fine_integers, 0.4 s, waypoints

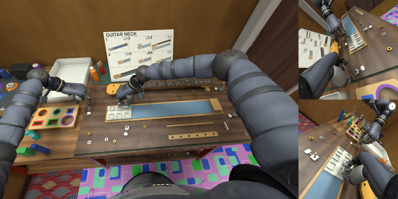R 525 52 918, 0 0 -100, 8 100 0, 7, tips 15 31 124, 15 61 125, 7 45 62, -10 43 56, -22 42 51. L 565 272 923, 0 0 -100, -8 100 0, 16, tips 15 -25 124, 16 -69 125, 7 -44 74, -10 -40 66, -22 -39 59. Base. Head -9 54. Camera 122 -11 1492, 58 -9 -81, -16 -99 0
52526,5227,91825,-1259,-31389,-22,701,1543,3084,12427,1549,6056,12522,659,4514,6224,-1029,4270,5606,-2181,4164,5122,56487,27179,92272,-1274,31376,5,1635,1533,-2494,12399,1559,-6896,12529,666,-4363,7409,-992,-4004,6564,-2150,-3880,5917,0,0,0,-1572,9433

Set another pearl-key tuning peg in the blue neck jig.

52526,5227,90425,-1280,-31359,-76,0,1697,4436,12059,1768,4760,12074,655,4519,6221,-1041,4296,5568,-2119,4096,5136,56195,26618,88872,-1260,31386,-55,1654,1547,-2475,12402,1555,-6883,12525,663,-4370,7427,-997,-4033,6494,-2080,-3868,5889,1,0,-11,-1565,9432
